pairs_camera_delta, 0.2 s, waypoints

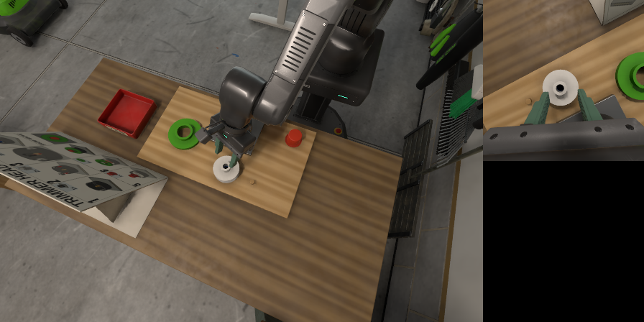R -42 -13 626, -20 54 82, -70 -66 27, 46. Camera 676, -3 -35 -94

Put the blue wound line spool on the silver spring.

position x=-2 y=+16 z=+10 rotation rx=-0.3 ry=-0.3 rz=-0.5
